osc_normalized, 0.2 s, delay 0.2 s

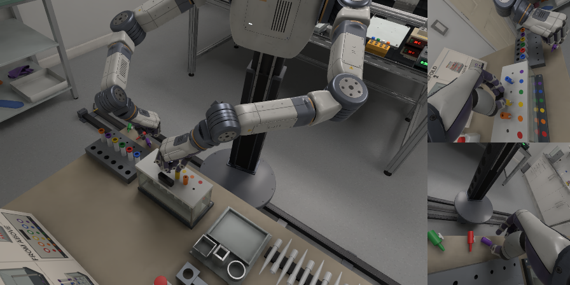R 442 -282 847, 0 0 -100, -72 69 0, 13, tips 15 27 125, 15 66 125, 6 44 75, -10 41 66, -21 39 59. L 622 -87 965, 6 -4 -100, -27 96 -6, 12, tips 16 -35 123, 23 -63 125, 6 -62 125, -10 -41 64, -21 -39 59. Camera 1085 157 1593, -68 -20 -71, -37 92 9

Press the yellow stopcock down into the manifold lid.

[0.000, 0.000, 0.000, 0.000, 0.000, 0.000, 0.73, 0.000, 0.000, 0.000, 0.000, 0.000, 0.000, 0.000, 0.000, 0.000, 0.000, 0.000, 0.000, 0.000, 0.000, 0.000, 0.001, -0.030, 0.056, 0.000, 0.000, 0.000, 0.60, -0.003, 0.014, 0.006, 0.000, 0.000, 0.000, 0.000, 0.000, 0.000, 0.000, 0.006, 0.006, 0.000, 0.000, 0.000]
